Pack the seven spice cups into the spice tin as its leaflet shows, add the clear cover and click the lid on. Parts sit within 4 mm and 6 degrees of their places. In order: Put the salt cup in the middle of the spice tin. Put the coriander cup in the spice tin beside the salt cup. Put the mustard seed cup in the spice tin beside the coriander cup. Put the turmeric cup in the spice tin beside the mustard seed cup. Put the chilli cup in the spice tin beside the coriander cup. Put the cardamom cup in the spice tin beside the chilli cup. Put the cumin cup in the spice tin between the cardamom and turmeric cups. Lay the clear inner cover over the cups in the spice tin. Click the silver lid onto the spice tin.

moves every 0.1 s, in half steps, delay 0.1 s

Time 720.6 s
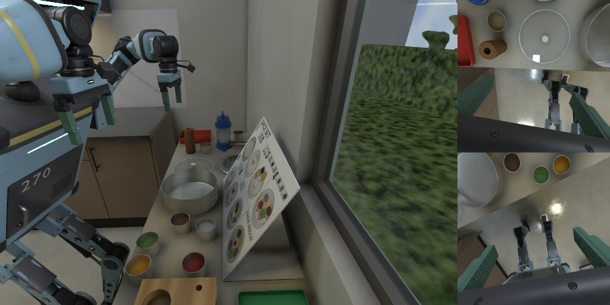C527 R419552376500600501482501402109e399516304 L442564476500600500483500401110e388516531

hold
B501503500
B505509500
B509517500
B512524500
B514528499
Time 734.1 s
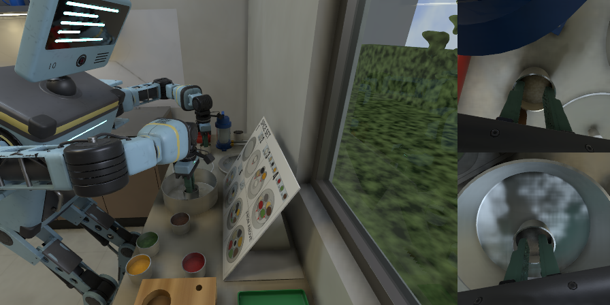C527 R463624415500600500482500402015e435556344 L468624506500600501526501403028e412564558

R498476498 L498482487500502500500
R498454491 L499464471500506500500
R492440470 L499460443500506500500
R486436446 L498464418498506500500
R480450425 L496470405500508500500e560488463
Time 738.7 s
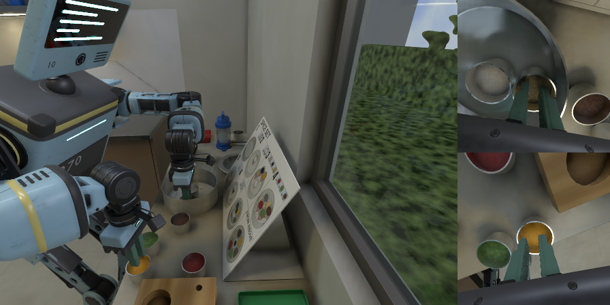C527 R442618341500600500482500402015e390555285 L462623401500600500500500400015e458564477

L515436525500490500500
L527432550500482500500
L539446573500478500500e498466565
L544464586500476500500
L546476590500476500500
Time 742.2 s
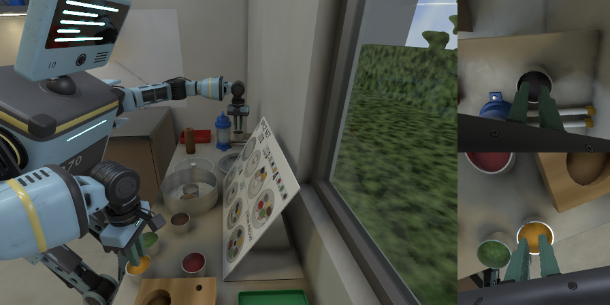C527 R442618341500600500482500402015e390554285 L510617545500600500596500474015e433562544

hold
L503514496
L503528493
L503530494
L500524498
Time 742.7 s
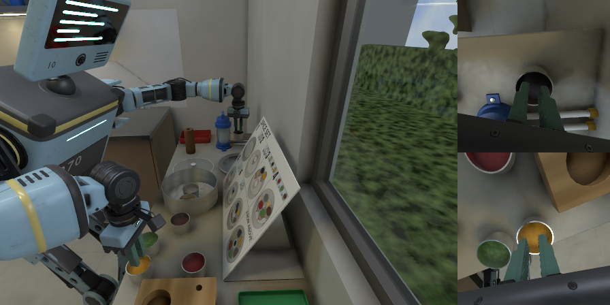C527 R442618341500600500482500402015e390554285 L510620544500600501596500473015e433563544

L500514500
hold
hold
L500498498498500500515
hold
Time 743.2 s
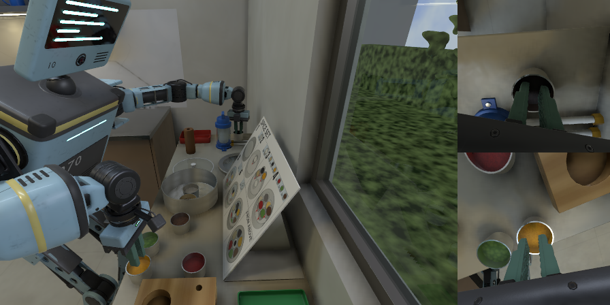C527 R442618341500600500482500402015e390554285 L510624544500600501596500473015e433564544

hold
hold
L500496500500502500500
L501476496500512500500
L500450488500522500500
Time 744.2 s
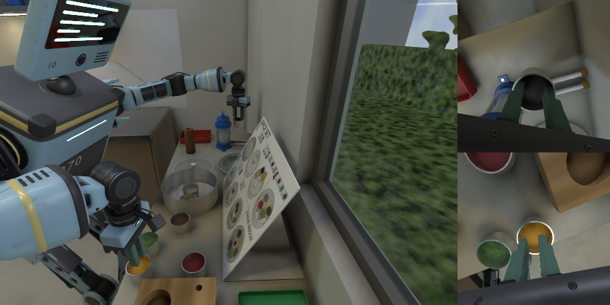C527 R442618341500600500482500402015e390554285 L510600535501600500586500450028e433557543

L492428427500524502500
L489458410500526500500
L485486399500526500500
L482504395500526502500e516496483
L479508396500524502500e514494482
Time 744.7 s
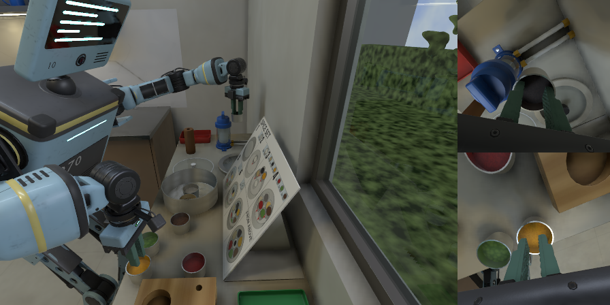C527 R442618341500600500482500402015e390554285 L506587512500600501571500430028e436552540

L475512397498526500500
L471514397498526500500
L469514398498526502500
L466514400500526502500
L462516401500524500500e522500472
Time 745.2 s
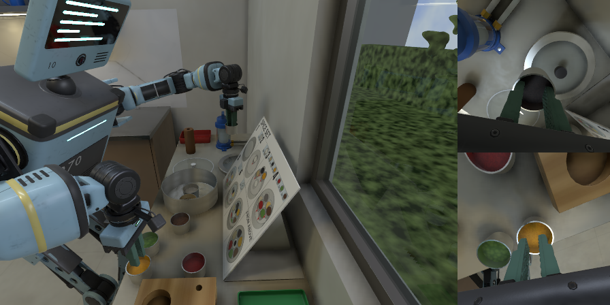C527 R442618341500600500482500402015e390554285 L499591484500600500552500415028e441552534

L460514401498524500500e523494468
L455512404498526500500
L453514405500526500500
L449514407500526502500
L448514409500526502500e523498454
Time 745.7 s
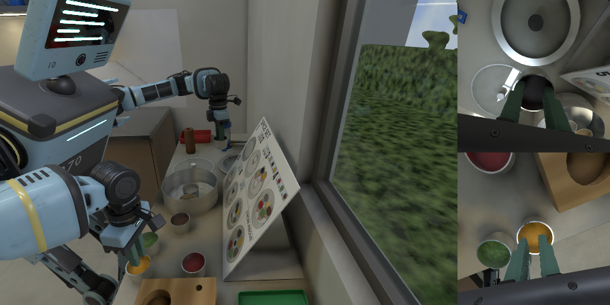C527 R442618341500600500482500402015e390554285 L487595457501600501530500405028e448552524

L444514410500526500500
L442514411498524500500
L439516413498524502500
L437514415500526500500
L433514416500526500500e519500434
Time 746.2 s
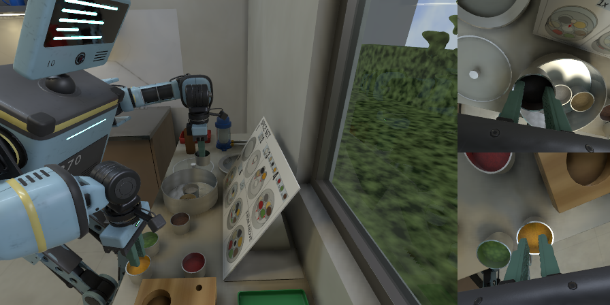C527 R442618341500600500482500402015e390554285 L471599432500600500506500400028e454553509

L432514420500526500500e515498434
L431512426500526500500e511498431
L434508428498524502500
L446514445500514502500
L462508462
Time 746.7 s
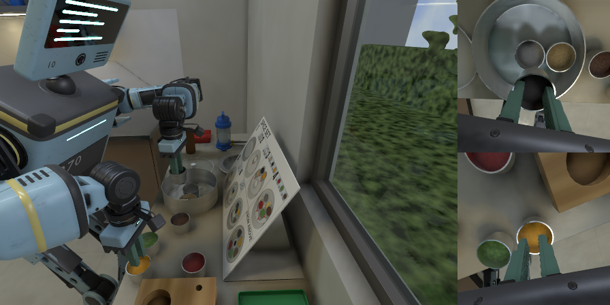C527 R442618341500600500482500402015e390554285 L452603412500600500482500402028e458553490

L481502482
hold
hold
hold
hold
R498516498 L500522500
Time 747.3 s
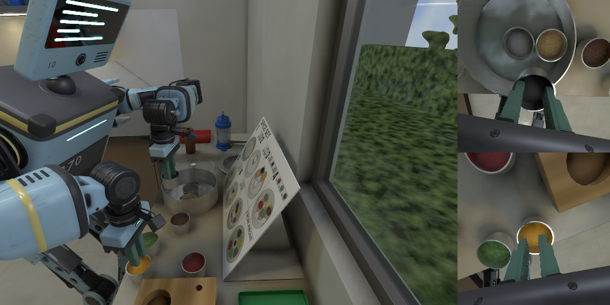C527 R442618341500600500482500402015e390554285 L449603408500600500482500402028e458553484

R496530497 L500544500
R496530497 L500558500
R498522500 L500560500
R500514502 L500554500e501524504
R500506500 L500542500
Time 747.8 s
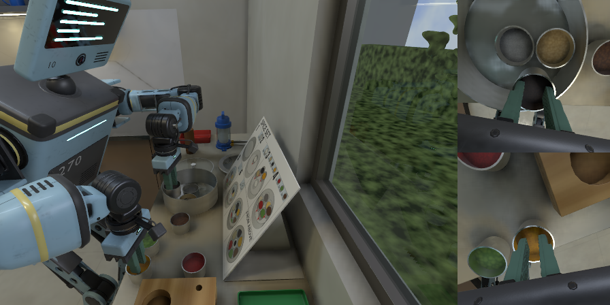C527 R442624341500600500482500402015e390557285 L449615408500600500482500402028e459560484

L500528500
L500520500
hold
hold
L500500500
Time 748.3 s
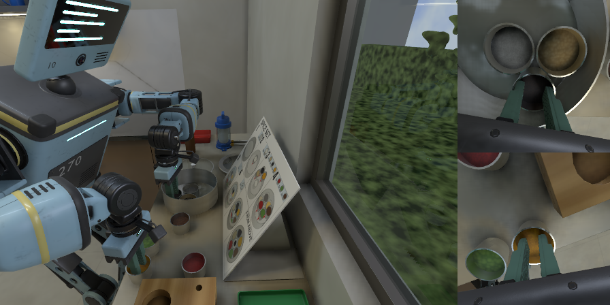C527 R442625341500600500482500402015e390557285 L449622408500600500482500402028e459563484

hold
R500500500500500500515 L500500500500500500490
L500500500500502500490
L500500500500502500490
L500500500500500500497
R500494500 L500496502
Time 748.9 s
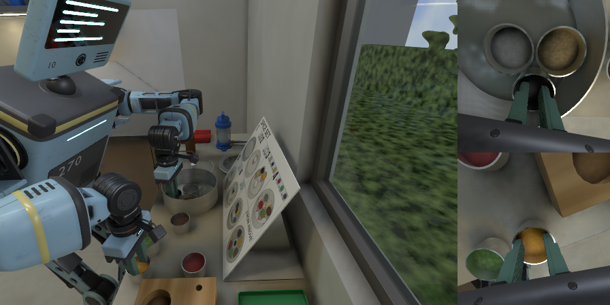C527 R442625341500600500482500402028e390557285 L449623408500600500481500402016e459563484

R500472502 L499476504
R501446504 L502454509
R501426518 L505438529
R503420539 L508434554
R507438571e550462534 L511454578e490472582
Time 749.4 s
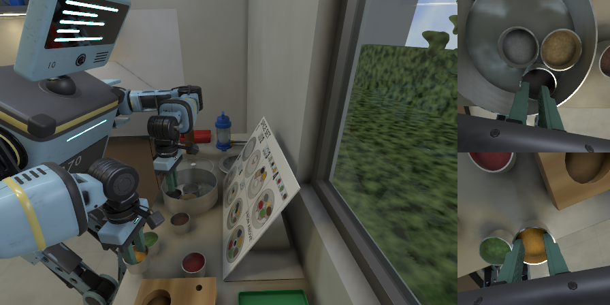C527 R442614342500600500482500402028e391553285 L449614411500600500482500402015e459559488

R508460595e570464550 L515480592e484486595
R510474608e578470562 L515494601e476498601
R510480608e578476570 L515502601e470504602
R510486608e575480578 L513504600
R510490608e568482580 L513504600
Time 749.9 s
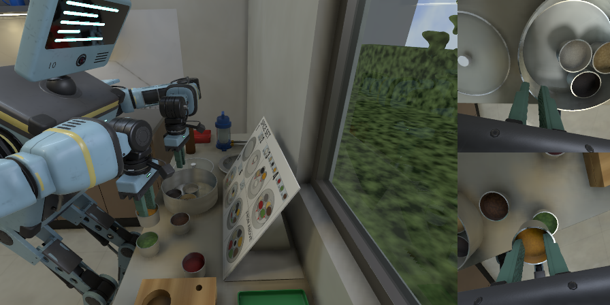C527 R444603368500600500482500402028e409545300 L453607436501600500482500402015e453556513

R510494608e564486590 L513506600
R509498610e558490591 L515506601
R509504610 L515504601
R510510608 L514504598
R510512606 L514504596
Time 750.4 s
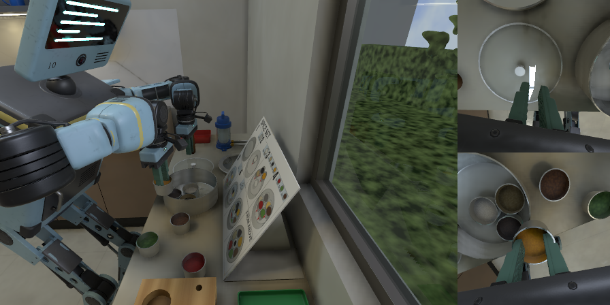C527 R447602398500600500482500402028e426541324 L457609464500600500482500402015e438558539

R509512600 L513504590500500500500
R506510576e519502573 L511504569
R504508554e510496555 L507502548
R503502525e505498529 L504500523
R501500506 L501500506
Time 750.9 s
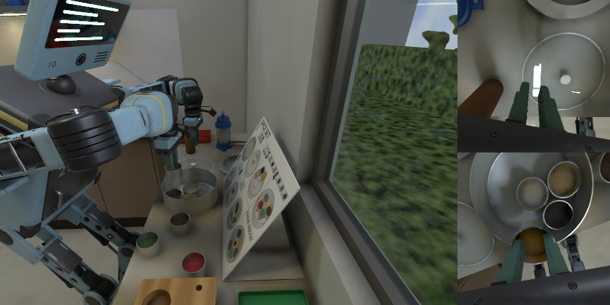C527 R449605422500600500482500402028e433542347 L460610485500600499481499402015e422560553

hold
hold
R500500500
R500504500
R500522502
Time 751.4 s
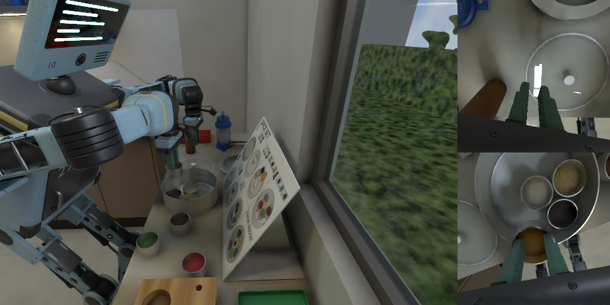C527 R449605423500600500482500402028e433543348 L460610486500600500482500402015e422560553

R500540502
R500554502
R500560500
R500554500
R500542500
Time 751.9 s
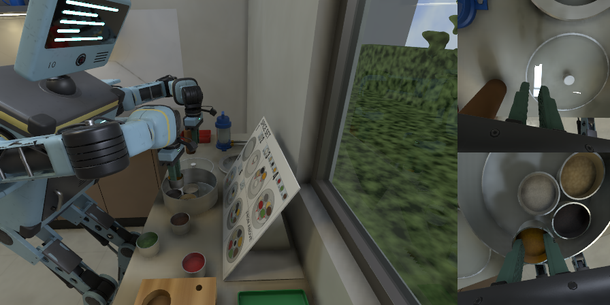C527 R449618423500600500482500402028e435549348 L460610486500600500482500402015e422560553

R500530500
R500520500
R500510500
hold
hold
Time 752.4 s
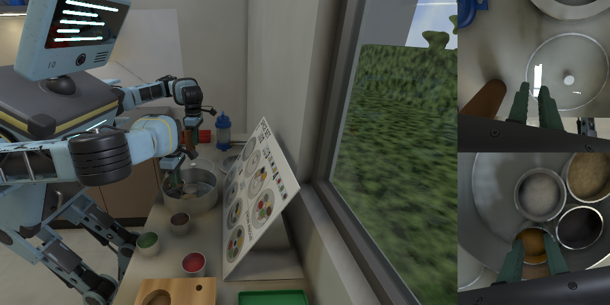C527 R449624423500600500482500402028e435553349 L460610486500600500482500402015e422560553

R500500500500500500490
R500500500500500500490
R500500500500500500490
hold
R500486498
R501460494
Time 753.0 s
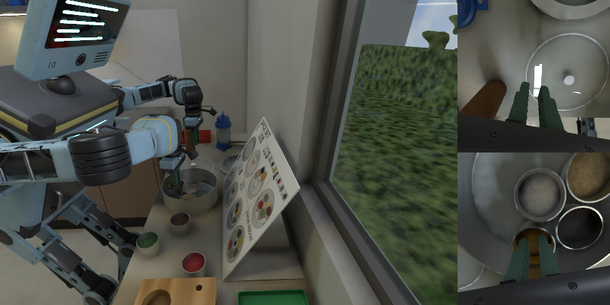C527 R449624423500600500482500402014e435553349 L460610486500600500482500402015e422560553

R508440479
R515430454
R522438429e480462437
R530462410
R532486400
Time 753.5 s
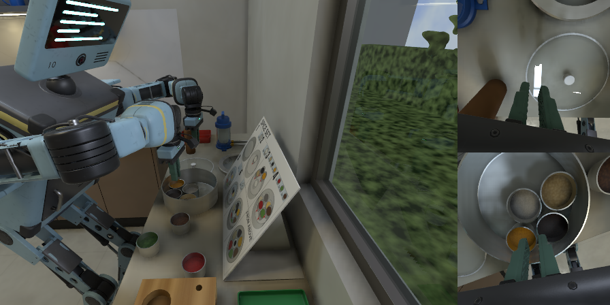C527 R452609413500600500482500402014e432545339 L460610486500600500482500402015e422560553

R534496397
R534504397
R532508398
R532514398e465506438
R534518397
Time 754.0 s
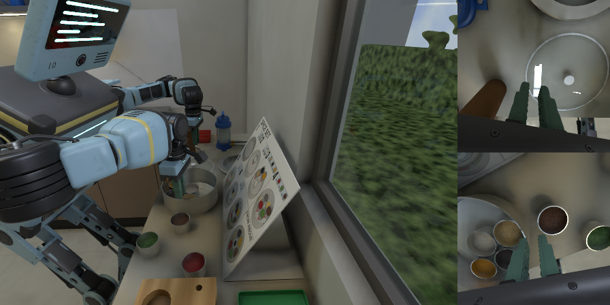C527 R461608385500600500482500402014e424547318 L460610486500600500482500402015e422560553

R534522399
R533526401
R533526403
R531528404
R526524417
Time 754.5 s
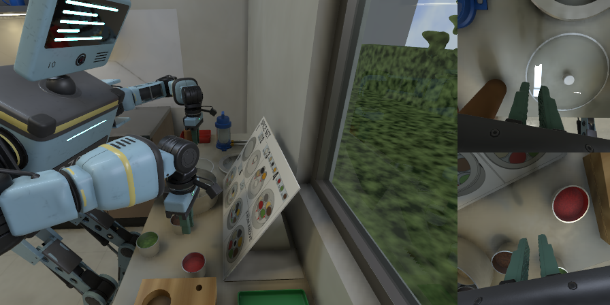C527 R470614357500600500482500402014e415552304 L460610486500600500482500402015e422560553

R520518439
R513512464
R507504485e496496497
hold
R500498502
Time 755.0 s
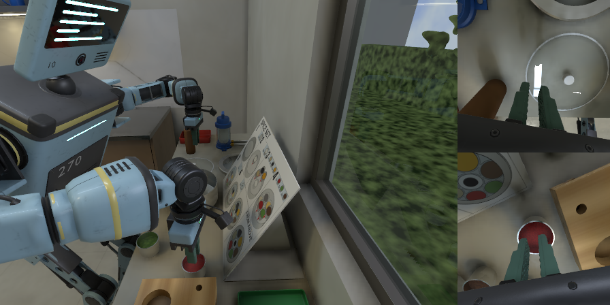C527 R475619342500600500482500402014e411554300 L460610486500600500482500402015e422560553

hold
hold
R498514498
R497528495
R497532495
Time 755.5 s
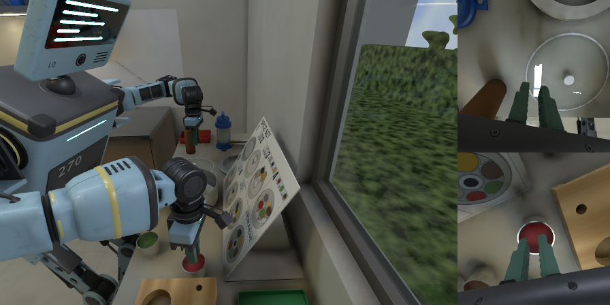C527 R475620342500600500482500402014e411554300 L460610486500600500482500402015e422560553

R498524498
R498514500
R500504500
hold
hold
R500500500500500500515
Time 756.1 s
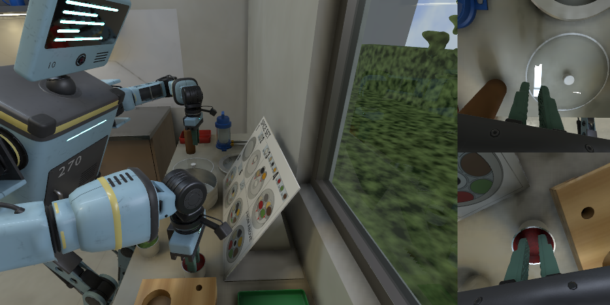C527 R474625341500600500482500402014e411557300 L460610486500600500482500402015e422560553

hold
hold
hold
R500496502
R500478508
R501458518
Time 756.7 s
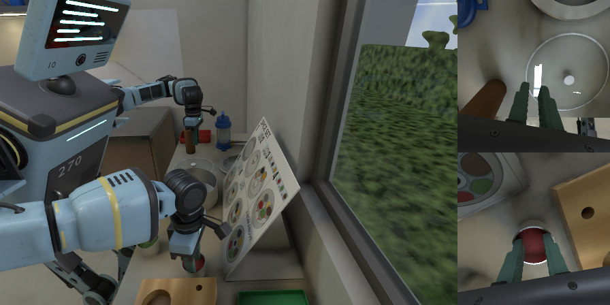C527 R474625341500600500482500402028e411557300 L460610486500600500482500402015e422560553

R500446543
R502444565
R502450582e533470541
R501458588e535470550
R501462592e535476552
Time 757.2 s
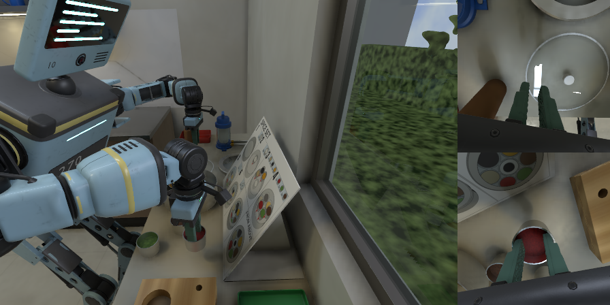C527 R475612355500600500482500402028e416551306 L460610486500600500482500402015e422560553

R501464592e533480553
R500472594e533482559
R502480596e534488566
R503486600e535490574
R501496598e531496573
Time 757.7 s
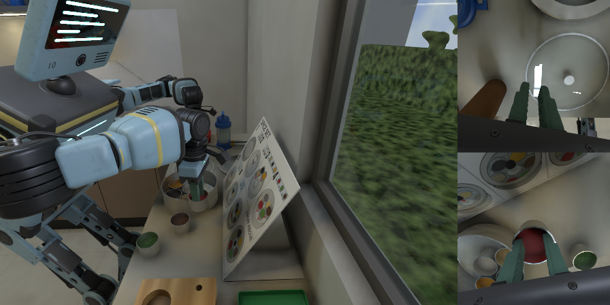C527 R475603381500600500482500402028e426545322 L460610486500600500482500402015e422560553

R500506594e527500572
R502512586
R501512567
R501508545
R500504522
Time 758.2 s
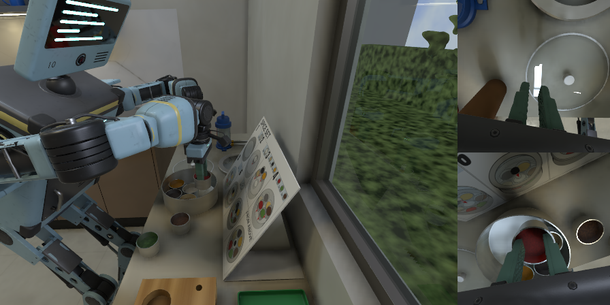C527 R476604405500600500482500402028e433545342 L460610486500600500482500402015e422560553

hold
hold
hold
R500522498
R501544496
